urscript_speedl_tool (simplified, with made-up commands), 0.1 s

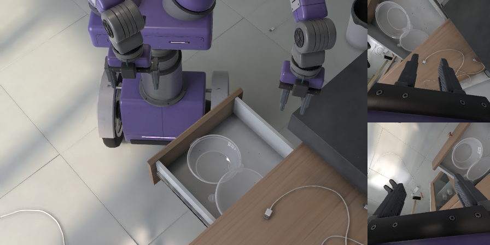R -148 1010 691, 0 100 0, 100 0 -5, 94. L 242 1048 639, -6 98 -18, 97 2 -23, 40. Camera 1410, -2 87 49, 100 3 0

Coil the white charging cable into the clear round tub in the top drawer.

right: speedl(in_tool([0.000, 0.001, 0.000, 0.00, 0.00, 0.00]), a=5)
right: rq_move(0)
left: speedl(in_tool([-0.159, 0.003, 0.166, 0.05, -0.23, 0.17]), a=5)
left: rq_move(146)
